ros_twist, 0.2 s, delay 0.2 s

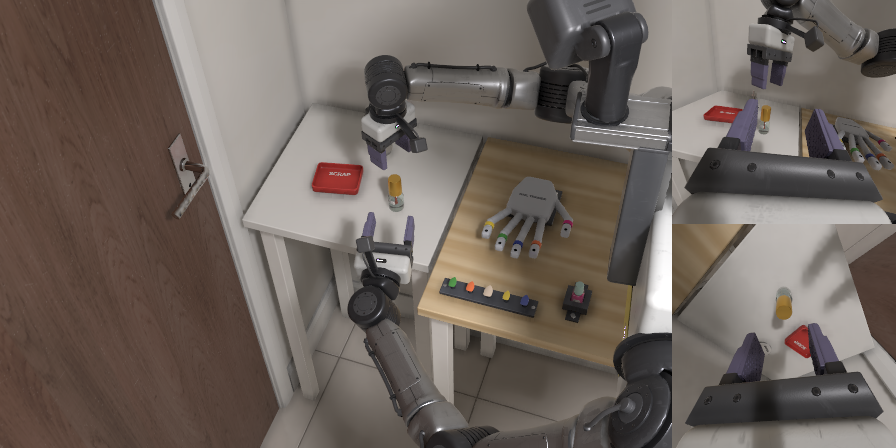R 537 -412 936, 0 0 -100, 52 85 0, 56. L 491 -233 934, 7 -98 21, -100 -7 0, 60. Base. Camera 166 752 2131, 27 -61 -75, -95 -29 -11

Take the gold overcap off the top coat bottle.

right_twist: {linear: {x: 0.000, y: 0.000, z: -0.077}, angular: {x: 0.00, y: 0.00, z: 0.00}}
right_gripper: {position: 0.056}
left_twist: {linear: {x: 0.000, y: 0.000, z: -0.075}, angular: {x: 0.00, y: 0.00, z: 0.00}}
left_gripper: {position: 0.060}
cmd_vel: {linear: {x: 0.000, y: 0.000}, angular: {z: 0.00}}
